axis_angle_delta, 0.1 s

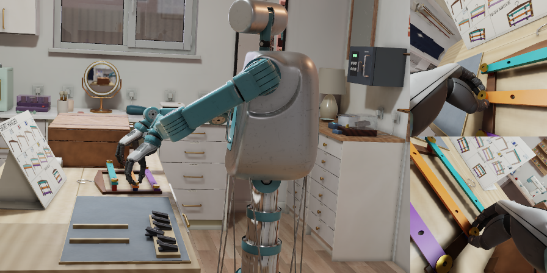R 566 -253 48, 0 0 -100, 82 57 0, 20, tips 15 29 125, 24 63 126, 7 64 126. L 465 49 49, 0 1 -100, -58 -82 -1, 21, tips 15 -28 125, 24 -64 125, 6 -63 125. Base. Camera 46 2000 530, 9 -98 -15, -99 -10 5

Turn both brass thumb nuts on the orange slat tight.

right position: 0.0 0.0 0.0; gripper: 0.3; thumb: 0.1 1.0 -0.3; index: -0.1 -0.7 -0.2; middle: -0.1 -0.5 -0.3
left position: 0.0 0.0 0.0; gripper: 0.4; thumb: 0.0 -0.8 -0.3; index: 0.0 0.4 -0.1; middle: 0.0 0.5 -0.2
base: 0.0 0.0 0.0
